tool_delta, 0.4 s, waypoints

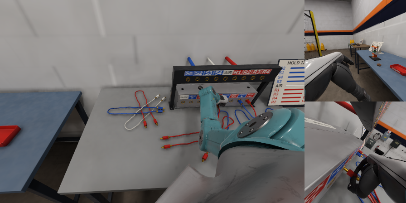R 421 577 592, 18 95 25, 97 -21 9, 5, tips 18 32 107, 18 59 108, 6 46 62. L -588 385 -141, -30 70 65, 95 25 16, 72, tips 15 12 123, 16 -106 124, 6 -44 74. Base. Head -42 42. Camera 1449, 0 67 74, 100 0 0

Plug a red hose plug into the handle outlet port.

R504501501500500500495t500510494i502488492m500500500 Lt500500500i500500500m500500500 B500500500 E500500
